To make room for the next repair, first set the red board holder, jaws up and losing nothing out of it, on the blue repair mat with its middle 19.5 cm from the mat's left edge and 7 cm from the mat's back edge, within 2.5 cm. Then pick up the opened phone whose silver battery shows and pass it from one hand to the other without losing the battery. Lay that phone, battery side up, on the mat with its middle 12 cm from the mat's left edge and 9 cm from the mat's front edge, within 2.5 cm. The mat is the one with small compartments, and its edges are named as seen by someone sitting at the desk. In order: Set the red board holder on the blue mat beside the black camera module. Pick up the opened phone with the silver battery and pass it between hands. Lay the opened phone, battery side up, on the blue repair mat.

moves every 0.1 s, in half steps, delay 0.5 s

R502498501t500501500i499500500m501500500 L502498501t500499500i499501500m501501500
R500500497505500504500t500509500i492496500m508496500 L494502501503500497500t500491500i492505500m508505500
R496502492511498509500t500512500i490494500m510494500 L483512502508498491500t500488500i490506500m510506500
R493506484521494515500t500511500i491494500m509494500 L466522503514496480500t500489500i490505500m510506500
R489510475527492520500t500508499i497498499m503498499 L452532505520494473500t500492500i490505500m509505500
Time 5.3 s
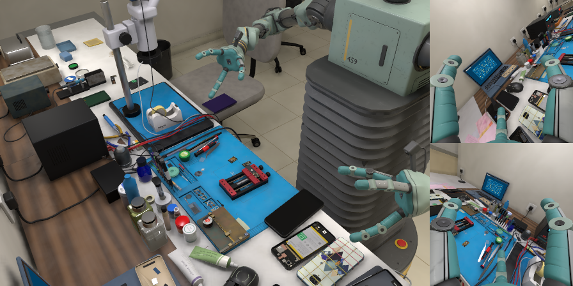C540 R491649509457507410412518544142t500418647i571541647m429541647e551657622 L559645377400507504504507600142t500582647i571459647m429459647e668683399

R487512471535492524500t500506502i488493502m512493502 L442534507521494468500t500494500i490505500m510505500
R487512469538492526500t500497500i498499500m502499500 L438536506524492465500t500495500i490506500m510505500
R488512467540490528500t500498500i498499500m502499500 L437534507524490465500t500495500i491506500m510505500
R490512465537488528500t500500499 L437532507525488464500t500493500i490506500m510506500e418472455
R488512464537488528500t500509500i488493500m512493500 L437532507524488465500t500492500i490506500m510506500e413474461
R490510465538488526500t500524501i470483498m530483498 L434536508524488465500t500492500i490506500m510506500e407474468
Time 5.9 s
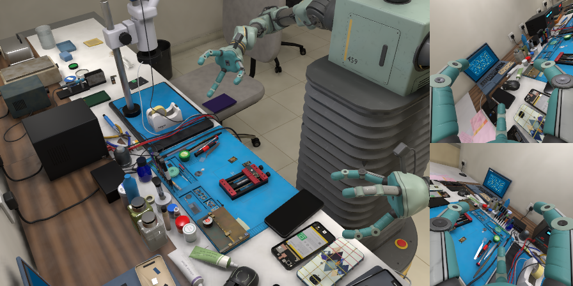C540 R490651506459514410409505542121t500433647i560534647m440534647e543653621 L553650377402518503502498600117t500568647i557467647m442467647e663680393

R491508464538486526500t500500499i502502499m498502499 L434542508522486464500t500492500i490506500m510506500e408474473
R495508462538484526500t500493499 L434552508522484464500t500492500i490506500m510506500e406478482
R498508459536482525500 L435564506522482464500t500491500i489506500m510506500e408486492
R499506457536480525500 L435576506521482465500t500489500i489506500m511506500e412490500
R500504456535480524500 L437588507518482466500t500488500i494504500m509506500e424482497
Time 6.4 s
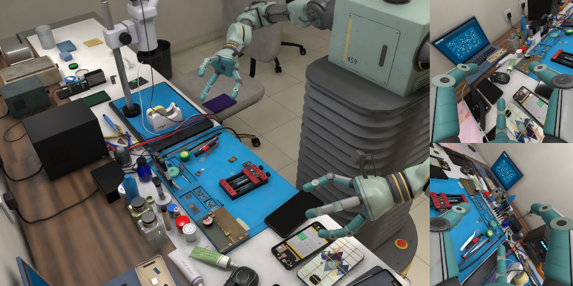C540 R487654499461529413408479534112t500434647i555531647m445531647e531646617 L540657378408540501494483598091t500559647i544474647m456474647e650675386

R501504454535478524500 L441594508516482469500t500488500i495503500m505503500e437472492
R503504453536478522500i501500500m499500500 L451588506512484473500t500487500i496502500m503502500e451468488
R505504453536476522500 L463572503511488481500t500495499i493504498m506504498e458480494
R508504452536476522500 L477546502507492488500t500485494i479512490m521512490
R510504454535474521500 Lt500497499i497502499m503502499
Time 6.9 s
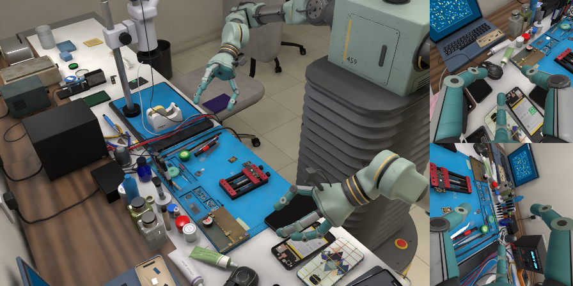C540 R485657491463545419412455514114t500434647i556533647m444533647e518644607 L526670380422562500476470592060t500546647i529483647m470483647e631671382

R510506454533474520500 Lt500487497i489507495m511506495
R511506455534472518500 L503498500t500503503i511494505m489493505
R514508455534472518500
R516506456533470517500 Lm490494504
R516508456533468517500
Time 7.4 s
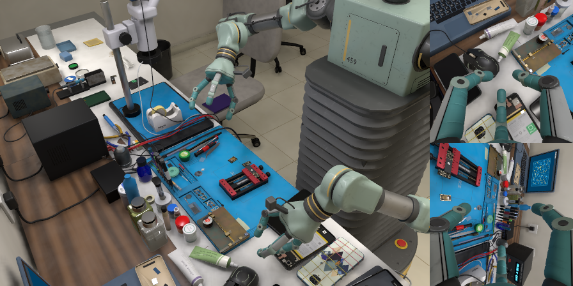C540 R486659481467560427421440486116t500434647i557533646m443533646e506647590 L516688381435576499461468586032t500529646i519489645m481489645e621667381

R516508459531468516500
R518510460531468516500
R519512461531466513500
R522514461531466513500
R522514464529464511500
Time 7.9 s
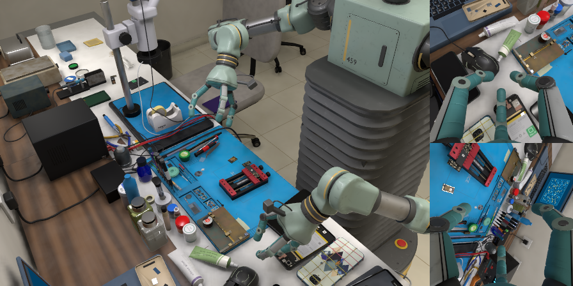C540 R488662472472573437436437456116t500434647i557533646m443533646e497645573 L515689381436576499460468586035t500527646i522488646m478487646e620667381

R524516465528464510500
R524518468529464509500e495492428
R526520469528462507500
R526520469529462506500
R526524472527462505500
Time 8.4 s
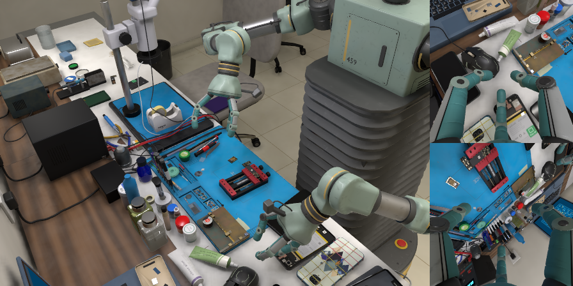C540 R492665462478584451459446426116t500434647i557533646m443533646e492640554 L515689380436576499460468586037t500527647i523487647m477487647e620667381

R525526474527462505500
R526528475526460503500
R526530478524460502500
R527532480523458501500
R528536482524460499500
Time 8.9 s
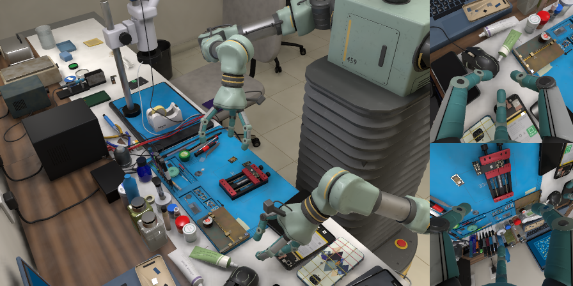C540 R497670456485591463482460410116t500434647i557533646m443533646e491638543 L515689380436576499460468586037t500527647i523487647m477487647e620667381

R527538483523458498500e516518446
R528540485524460496500e517518444
R527540486521460497500e519522448
R527540486521460497500e521520447
R523534488518464497500
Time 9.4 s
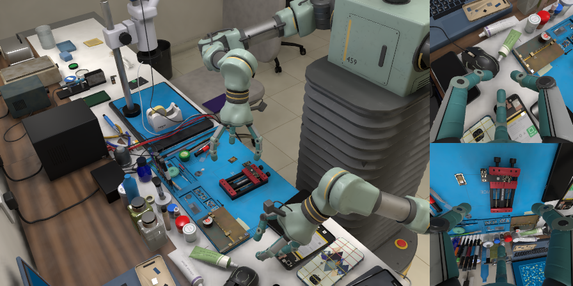C540 R502676451491597477510478403116t500434647i557533646m443533646e492637530 L515689380436576499460467586037t500527647i523487647m477487647e620667381

R519526490515472497500
R514516496511482499500
hold
hold
R500498503
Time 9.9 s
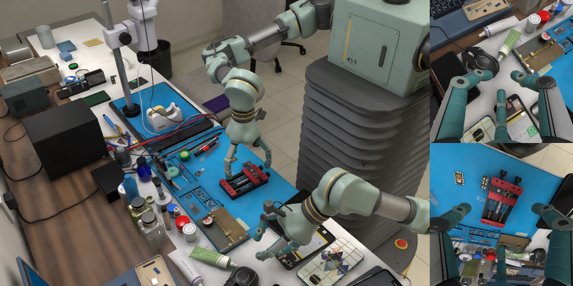C540 R508685448498600493539494408116t500434647i557533646m443533646e495640520 L516689380436576499460467586037t500527647i523487647m477487647e620667381

hold
hold
hold
hold
R502494504 L502494504
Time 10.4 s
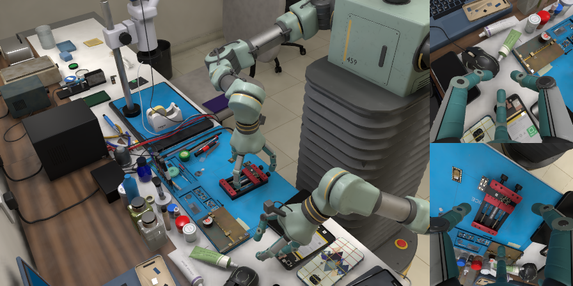C540 R510689446500600500551500414116t500434647i557533646m443533646e497641514 L516689380435576499460467586037t500527647i523487647m477487647e620667381

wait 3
R500500503
R500516503
R501536506
R501552506498500499500
R499556504
R500552503e519552505
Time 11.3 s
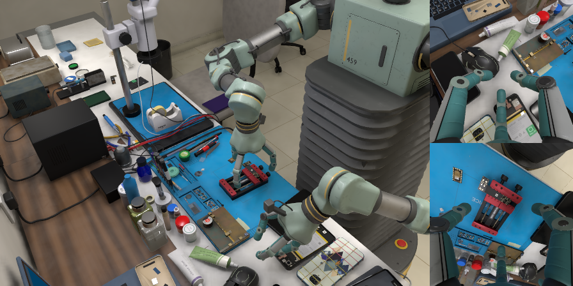C540 R510689447500600500551500414116t500434647i557533646m443533646e497641514 L516689381435576499460467586037t500527647i523487647m477487647e620667381

R500544503t500505500i496498500m504498500
R502528501t500513500i489494500m511494500
Rt500512500i489494500m511494500
R502504501t500508500i489494500m511494500
Rt500493500i500499500m500499500
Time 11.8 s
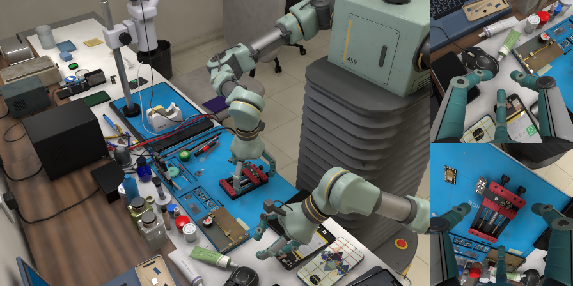C540 R510696447500600500551500414116t500434647i557533646m443533646e499647516 L516689380435576499460467586037t500527647i523487647m477487647e620667381

R500502503t500501500i494494500m506494500
R500502503t500510500i487489499m513489499
R499502504t500517499i478486497m522486497
R499502504t500515500i482487498m518487498
Rt500524498i481484496m519484496
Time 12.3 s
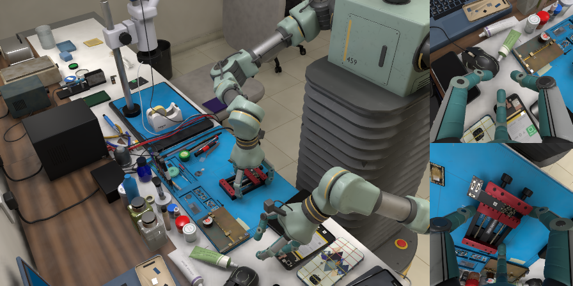C540 R510703447500600500551500414097t500443647i548530646m452530646e501653516 L516689380435576499460467586037t500527647i523487647m477487647e620667381

Rt500527497i487482496m514483496
Ri489482496m511482496
R499500504t500524497i491481496m509481496
Ri491479496m508479496
R499496504
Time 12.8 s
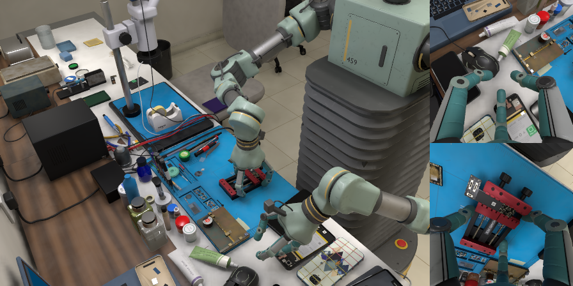C540 R510703447500600500551500414081t500442647i534526646m465526646e501653516 L516689380435576499460467586037t500527647i523487647m477487647e620667381

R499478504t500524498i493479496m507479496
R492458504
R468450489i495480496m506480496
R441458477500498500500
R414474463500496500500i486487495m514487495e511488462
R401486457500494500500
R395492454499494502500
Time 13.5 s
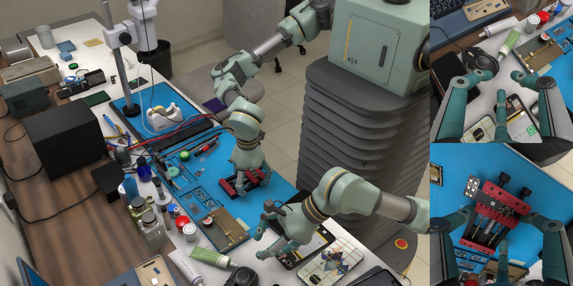C540 R510703447500600500551500414078t500440646i532524646m467524646e501653516 L516689380435576499460467586037t500527647i523487647m477487647e620667381

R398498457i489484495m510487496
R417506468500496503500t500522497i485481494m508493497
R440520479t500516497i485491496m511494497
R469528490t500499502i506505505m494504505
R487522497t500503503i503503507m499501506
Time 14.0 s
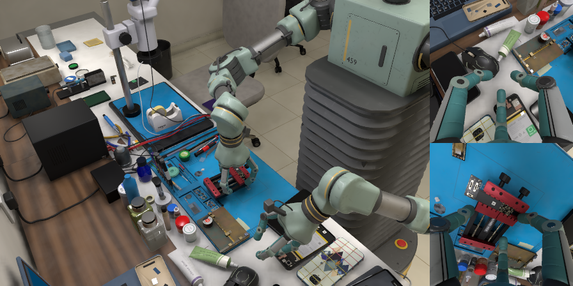C540 R495697440501600500553499415070t500442646i529525646m474521645e501647509 L516689380435576499460467586037t500527647i523487647m477487647e620667381

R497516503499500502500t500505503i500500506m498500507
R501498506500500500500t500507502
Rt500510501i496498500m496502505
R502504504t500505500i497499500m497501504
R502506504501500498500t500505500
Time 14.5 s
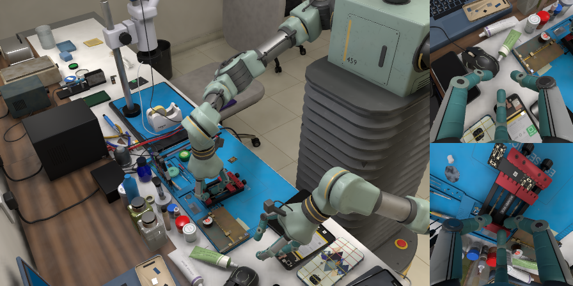C540 R481699434501600500555500416021t500473643i513507641m488508640e505645500 L516689380435576499460467586037t500527647i523487647m477487647e620667381

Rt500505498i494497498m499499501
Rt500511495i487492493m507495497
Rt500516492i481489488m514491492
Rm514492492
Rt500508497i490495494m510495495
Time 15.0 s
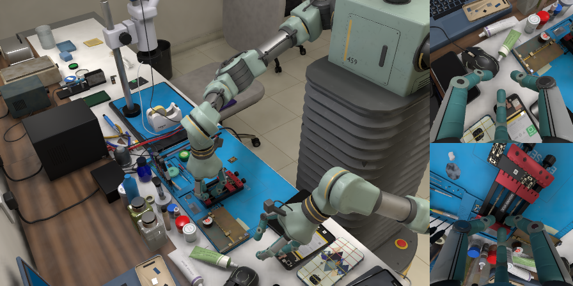C540 R481698434500600500555500416017t500479647i514508647m490507644e505644500 L516689381435576499460467586037t500527647i523487647m477487647e620667381

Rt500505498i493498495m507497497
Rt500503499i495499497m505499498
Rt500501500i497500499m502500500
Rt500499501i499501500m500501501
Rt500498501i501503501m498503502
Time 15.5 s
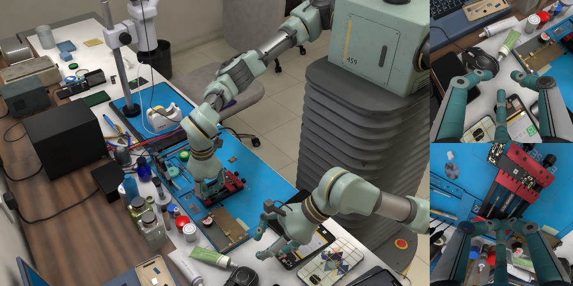C540 R481698434501600500555500416000t500490643i505501642m494502641e505645500 L516689380435576499460467586037t500527647i523487647m477487647e620667381

R503490505t500497501i502503501m497503503
R503476505t500497501i502503501m496504503
R506464508t500491503i508506503m490507505
R512462510499500502500t500471505i526516505m472517506
R521468515497500503500t500458503i543525503m457525503
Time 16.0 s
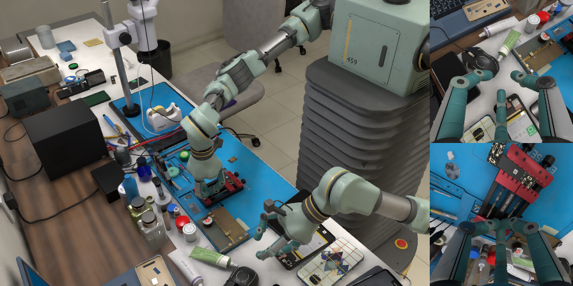C540 R481698434501600500555500416000t500489644i507502643m494502642e505644500 L516689380435576499460467586037t500527647i523487647m477487647e620667381

R526478516t500456499i541524500m459524500
R527484517497500503500
R528488516497500503500
R530490517497500503500
R530490517499498504500
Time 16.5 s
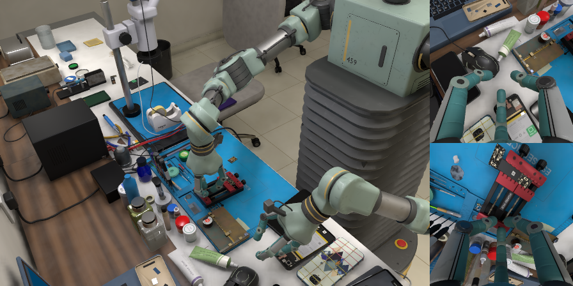C540 R482693434500600500555500416038t500470649i522513648m478513648e503643502 L516689380435576499460467586037t500527647i523487647m477487647e620667381

R527490517497498503500
R526490516
R520492514499500502500
Rm499500500
hold
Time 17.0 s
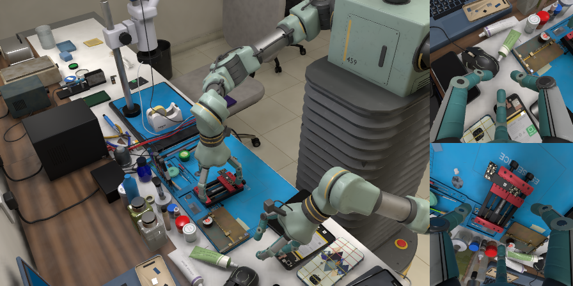C540 R487691437497600498555500416115t500434647i556533647m444533647e501643508 L516689380435576499460467586037t500527647i523487647m477487647e620667381

hold
hold
R503514503499502502500
R503532503
R503550503500504500500
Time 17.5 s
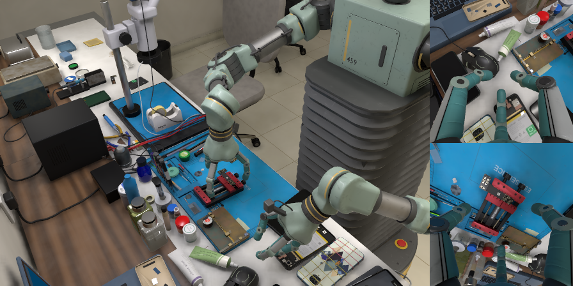C540 R491689440495600497556500417115t500434646i557533647m443533647e499643511 L516689381435576499460467586037t500527647i523487647m477487647e620667381

R502552501
R502548501
R500540503t500505500i497498500m503498500
R500526503t500512500i490494500m510495500
R500512503t500512500m510495500
R502504501i490494500m510495500
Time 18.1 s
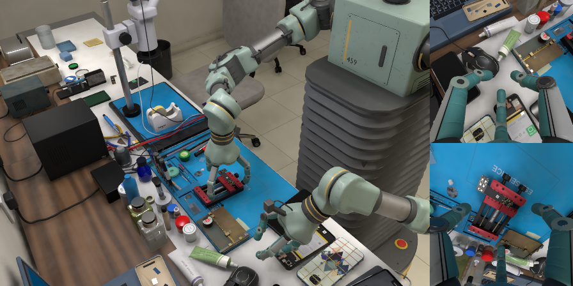C540 R492694440495600497555500416116t500434646i557533647m443533647e500646511 L516689381435576499460467586037t500527647i523487647m477487647e620667381

Rt500494500i502500500m510494500
R503502503m510493500
R502502504m509493500
R501502506t500503500i499499500m499498500
R499500504t500511500i489494500m505495499
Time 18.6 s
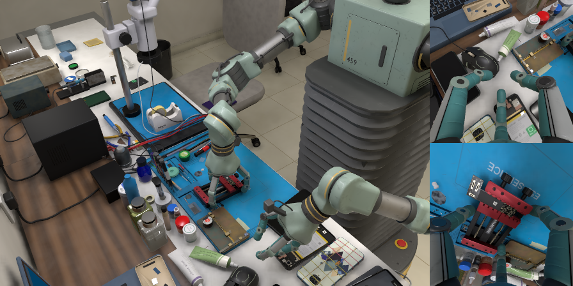C540 R492702440495600497554500416099t500443646i549529647m451530647e502652511 L516689381435576499460467586037t500527647i523487647m477487647e620667381

Rt500518499i480488498m513491497
Rt500520499i475485497m521487495
R500500503499500502500t500519499i481487497m519486495
Rt500524498i487486497m523483494
Rt500525498i494487499m521482494
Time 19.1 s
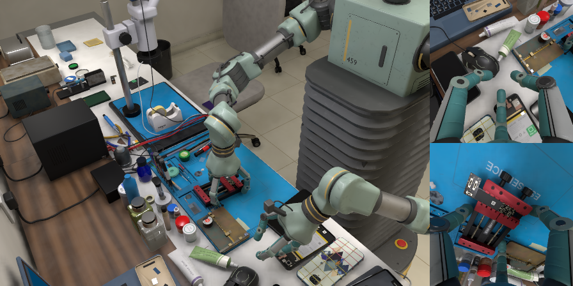C540 R492703439496600497554500416097t500438647i551530647m459525647e503652511 L516689380435576499460467586037t500527647i523487647m477487647e620667381

R503494505t500524498i495487498m521481493
R502476504i495486498m518481494e501494493
R497456500
R472450487501498496500i495485498m519479493
R446464474504498493500m511479495
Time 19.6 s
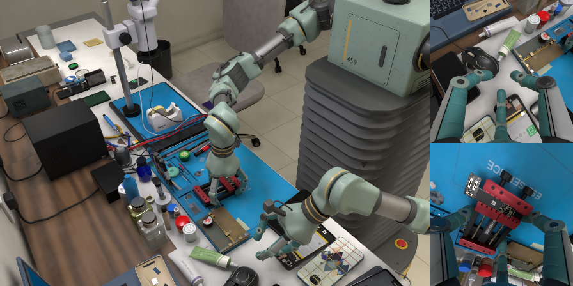C540 R491703439495600497554500416082t500441646i534526646m462526646e503652511 L516689380435576499460467586037t500527647i523487647m477487647e620667381

R437490469505498491500
R449510474505498494500t499524498i495487498m509479495
R470522486
R488528495t499524498i497487498m508478495
R497520503
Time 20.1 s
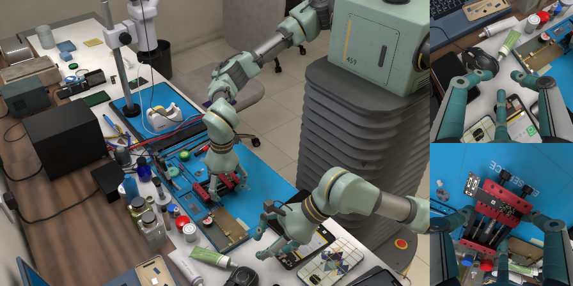C540 R489698438496600497554500416079t500441646i536524646m468525645e502648508 L516689381435576499460467586037t500527647i523487647m477487647e620666381

Rt499525498i498487498m508477495
hold
hold
Rt499525498i499487498m508478495
hold
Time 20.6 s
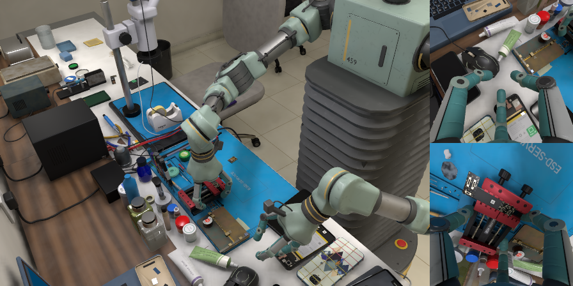C540 R481702434500600500555500416079t500440646i536524646m468524646e506647500 L516689380435576499460467586037t500527647i523487647m477487647e620666381

Rt499525499i500486499
hold
hold
hold
hold
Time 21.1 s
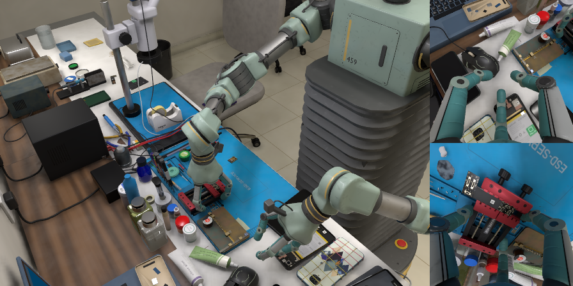C540 R481703434500600500555500416079t500440646i536524646m468524646e506647500 L516689380435576499460467586037t500527647i523487647m477487647e620666381

R503496503t499526498i499486498m507479496
hold
hold
Rt499525499i498489499m508482496 L500500503
R502498504t499512501i499496500m505494499 L502522501
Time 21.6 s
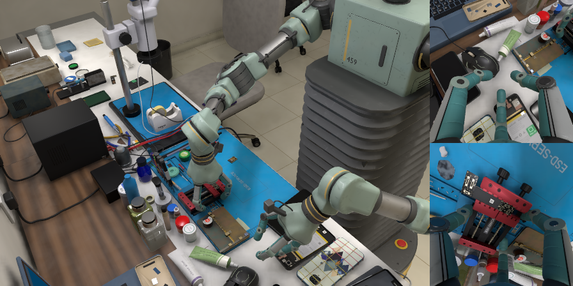C540 R481703434500600500555500416080t500439646i537522646m469523646e506647500 L516689380435576499460467586037t500527647i523487647m477487647e620666381

Rt500499500i500501500m499500500 L502546501
R501498506t500498500i501501500m498501500 L505562504
R499498507t500497500i503501500m497501500 L511556509
Rt500497500i504501500m496501500 L529536521
Rt500494500i514506500m485505501 L548516532
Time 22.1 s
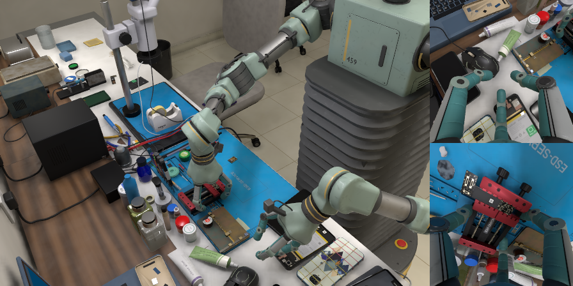C540 R481703434500600500555500416080t500439646i538522646m469523646e506647500 L516689381435576499460467586037t500527647i523487647m477487647e620667381

R499496507t500492500i521510499m472511500 L565506541m497499501e554518503
R499490504t500496500m470512499 L572504544m495498502
R500470503t500502500i508505499m472510497 L574502546m493497502
R503446503t500506500i500501500m488502498 L572502544m491497502
R518424507498500499500m502497501 L568500543m490496503
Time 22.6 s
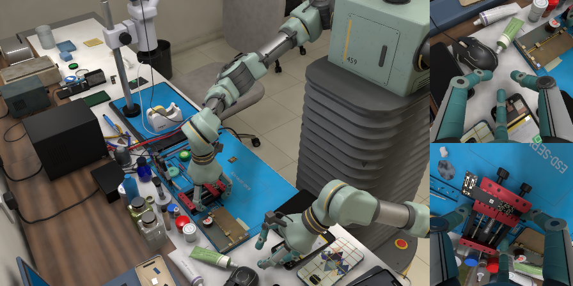C540 R481703434500600500555500416087t500435646i540525646m467526646e506647500 L518699382435576499460468586035t500527647i523487647m480488646e626672384

R537418515m508495502 L559496538m488496503
R569420523498502496500m508496502 L538476526
R593428532497502495500 L520458514500500503500m489496502
R612432538496502492500 L516452508499500514500
R619434541496502492500 L524460509498500527500m502500500e554516519
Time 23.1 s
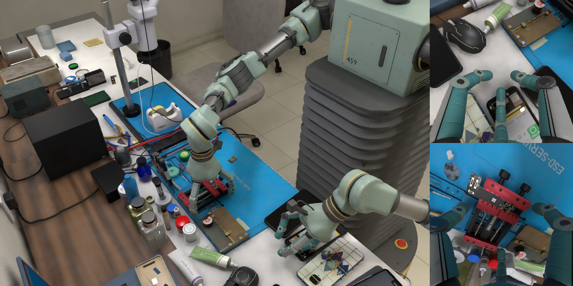C540 R480699434500600500555500416124t500432646i558533646m435538645e505645501 L531700390435576499460468586034t500527647i523487647m483489645e637674384

R620434543498502490500m501500500 L537478515499500538500m506502499
R616438539498504490500 L541486516500500544500
R597446534e488462511 L543492517499500546500
R575460526499502494500 L540492518499500546500
R544476516 L540494518499500546500
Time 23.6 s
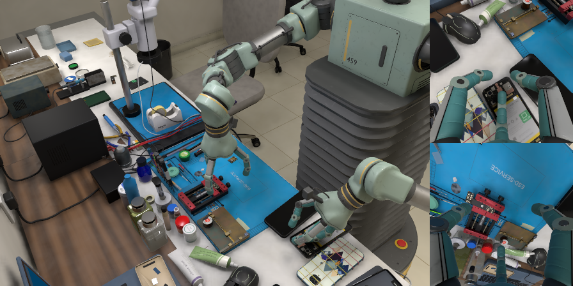C540 R494683439502600498554497416115t500435646i557533646m443533647e499639509 L539695394434575498461467586042t500527647i523487647m470485648e644672383

L540494518500500547500
L542494519499500546500e583524579
R502496501 L546494520499500546500e578518578
L565496528497500544500
L586498537498498540500
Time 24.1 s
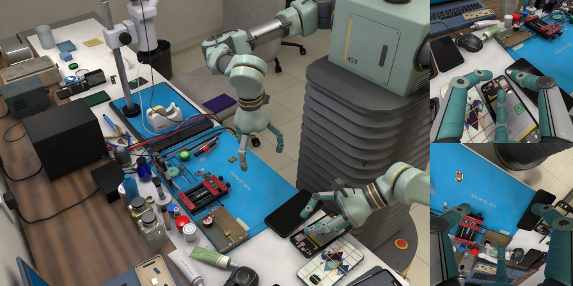C540 R516671446506600496552493415115t500435646i557533646m443533647e495630514 L546691397415552498472457586038t500527647i523487647m476486647e664679394

L605502548499498533500
L615504556500498526500
L617514553499500520500
L615526546499500514500
L602548530500500510500
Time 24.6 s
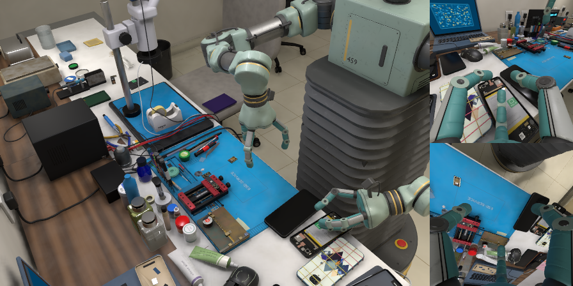C540 R519670447507600496552493415115t500435646i557533646m443533647e494629514 L555690401402522499488451586038t500527647i523487647m476487647e683683410

L585566516499500507500
L550570508
L523562504
L500538503
hold
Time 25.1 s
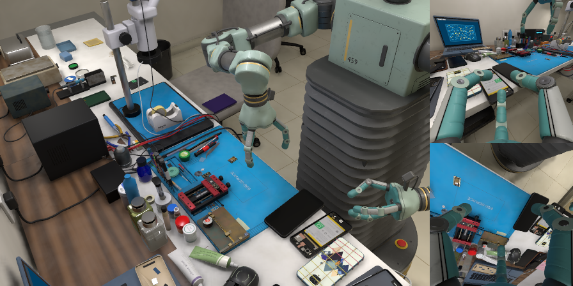C540 R519670447507600496552493415115t500435646i557533646m443533647e494629514 L581693412400503498496450586038t500527647i523487647m476487647e706664415

hold
hold
L502496501
L502492501
L501472506
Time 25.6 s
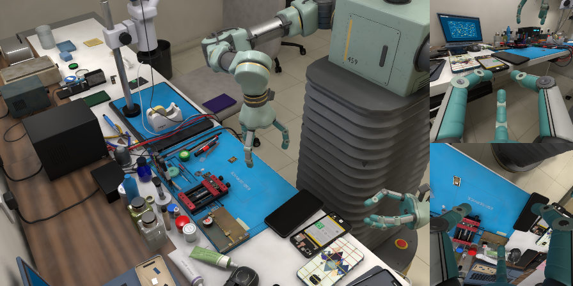C540 R519670446507600496552493415115t500435646i557533646m443533647e494629514 L590705413400500498498450586038t500527647i523487647m476487647e706664414

L492446509500498500500e517490517
L465424508498496499500
L433416499500496497500
L402430481499498492500
L384452464500500487500
L377472450500500484500
